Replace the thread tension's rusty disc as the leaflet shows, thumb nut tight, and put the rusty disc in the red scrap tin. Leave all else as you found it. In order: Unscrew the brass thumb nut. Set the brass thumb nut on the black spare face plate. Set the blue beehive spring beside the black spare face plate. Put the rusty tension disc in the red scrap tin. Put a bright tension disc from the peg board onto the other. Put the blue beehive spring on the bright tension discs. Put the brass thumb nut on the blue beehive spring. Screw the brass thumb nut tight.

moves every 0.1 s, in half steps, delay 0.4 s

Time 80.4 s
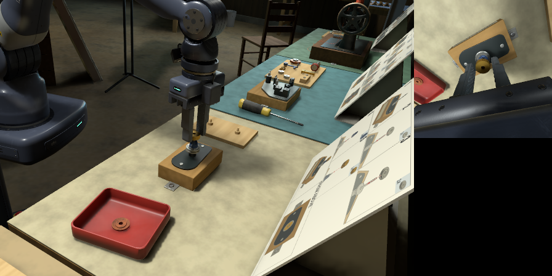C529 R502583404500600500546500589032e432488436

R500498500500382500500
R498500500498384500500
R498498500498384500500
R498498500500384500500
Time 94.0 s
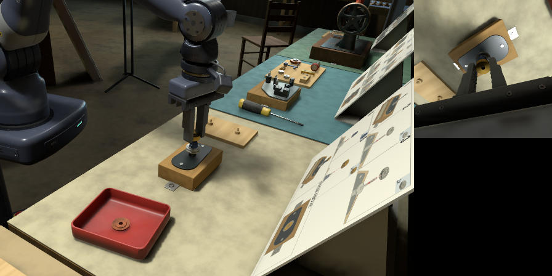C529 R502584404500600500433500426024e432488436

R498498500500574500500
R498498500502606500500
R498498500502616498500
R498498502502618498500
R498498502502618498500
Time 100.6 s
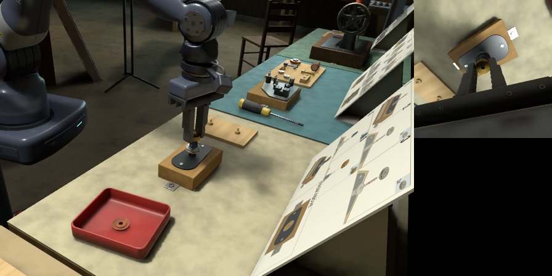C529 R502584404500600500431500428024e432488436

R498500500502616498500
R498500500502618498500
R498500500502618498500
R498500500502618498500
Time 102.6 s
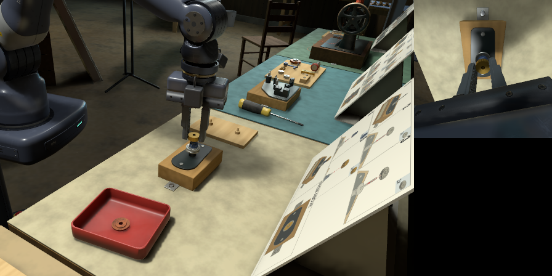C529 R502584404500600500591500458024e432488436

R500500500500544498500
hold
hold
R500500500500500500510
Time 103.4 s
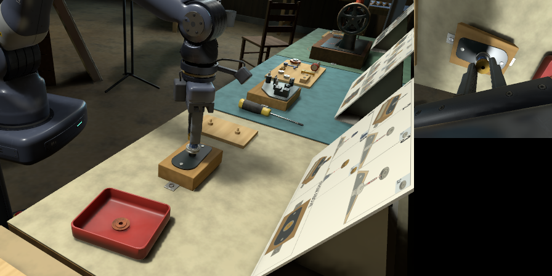C529 R502584404500600500516500401024e432488436

R498498500500450500500
R498498500500408500500
R498498500500388500500
R498498500498384500500
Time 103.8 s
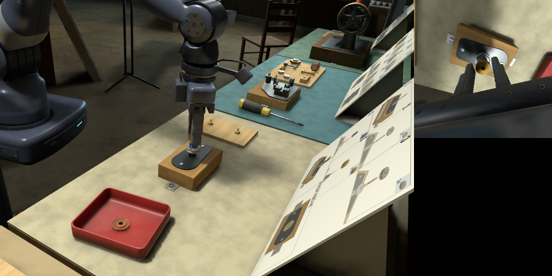C529 R502584404500600500517500402032e432489436

R498500500498382500500
R498500500500384500500
R498500500500384500500
R498498500498384500500
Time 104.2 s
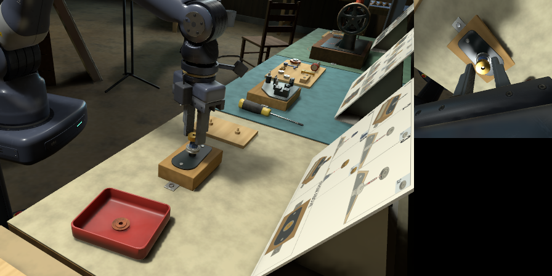C529 R502584404500600500576500435032e432488436

R498498500498384500500
R498498500500382500500
R498498500500384502500
R500498500498384500500
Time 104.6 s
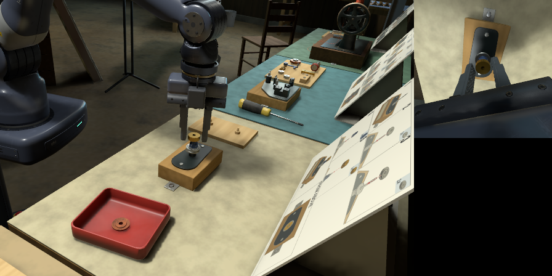C529 R502584404500600500598500518032e432488436

R500500500498382500500
R498500500498382500500
R498500500498382500500
R498498500498386500500
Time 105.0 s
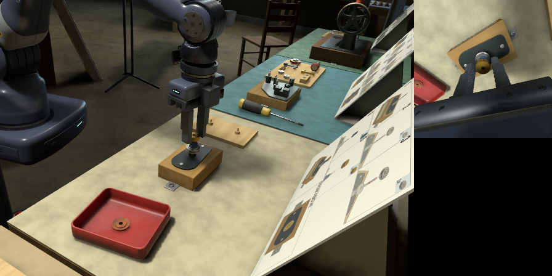C529 R502584404500600500549500587032e432488436

R498498500498384502500
R498498500500384502500
R498498500500382500500
R498498500498384500500
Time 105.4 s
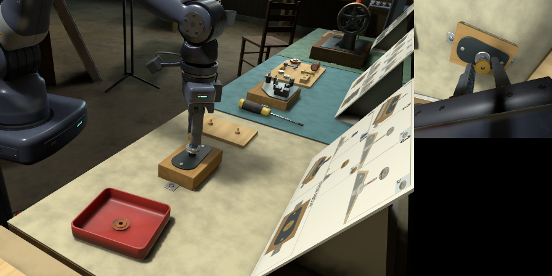C529 R502584404501600500462500592032e432488436

R498500500498384500500
R500500500500384500500
R498498500500384500500
R498498500498392500468
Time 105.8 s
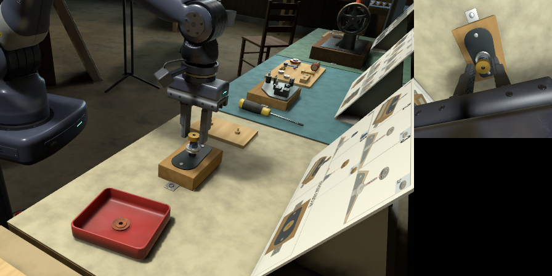C529 R502584404500600500404500529032e432488436

R498498500498432500500
hold
hold
R498500500500508500500
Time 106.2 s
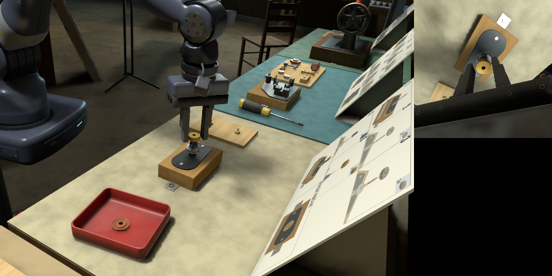C529 R502584404500600500417500445032e432488436

R498500500500550500500
R498500500502594500500
R498500500502612498500
R498500500502616498500
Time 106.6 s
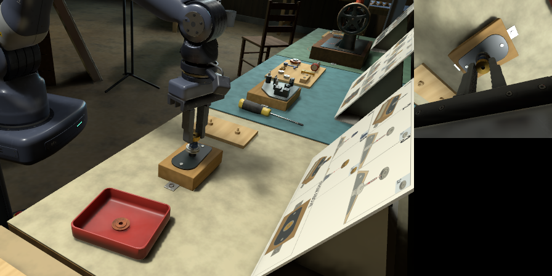C529 R502584404500600500429500430024e432488436

R498500500502616498500
R498500500502618500500
R498500500502616500500
R498500500500616500500
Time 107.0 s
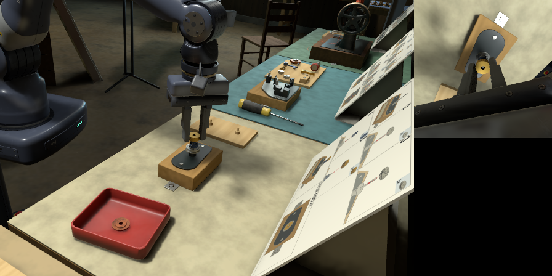C529 R502584404500600500400500491024e432488436

R498500500500616500500
R498500500502616498500
R498500500502618498500
R498500500502618500500
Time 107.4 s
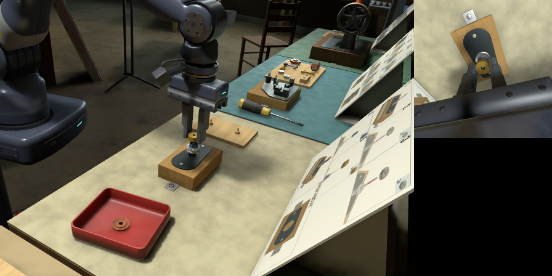C529 R502584404500600500431500572024e432488436

R498500500502614500500
R498500500502616498500
R498500500502618498500
R498500500502616500500
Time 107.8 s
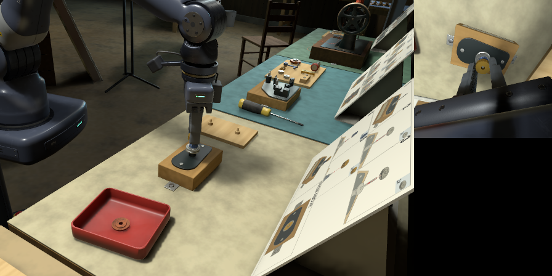C529 R502584404500600500513500599024e432488436

R498500500502614500500
R498500500502616498500
R498500500502618498500
R498500500502616498500
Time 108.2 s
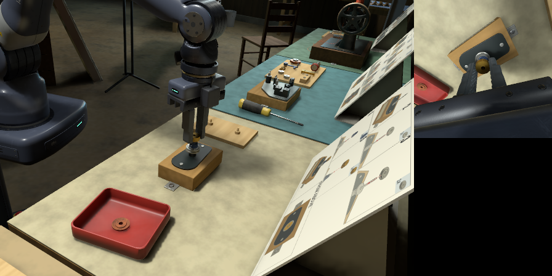C529 R502584404500600500585500553024e432488436

R498500500500618498500
R498500500500616498500
R498500500500616498500
R498500500500608498500
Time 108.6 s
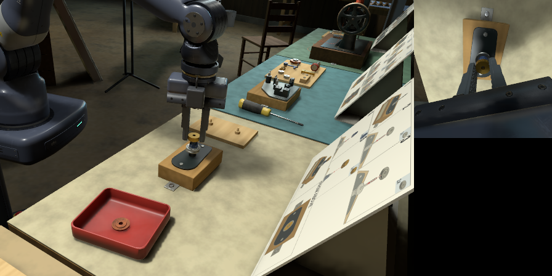C529 R502584404500600500595500468024e432489436

R498500500500568500500
R500500500500524500500
hold
hold
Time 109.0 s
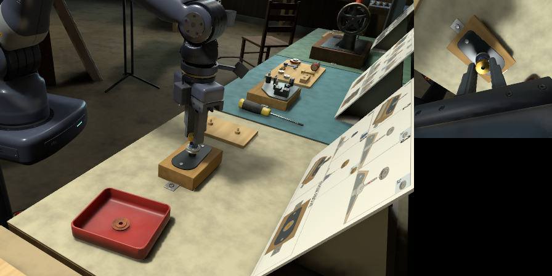C529 R502584404500600500536500407024e432488436

R500500500500514498500
R500500500500524498500
R498500500500518500500
hold
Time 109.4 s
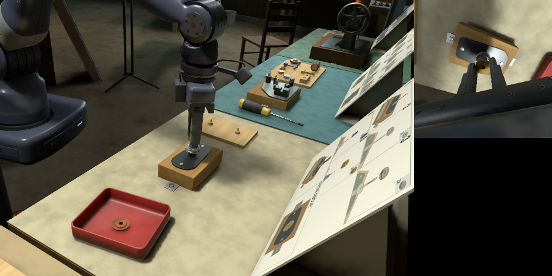C529 R502584404500600500517500402024e432489436

hold
R498500500500502500511
hold
hold
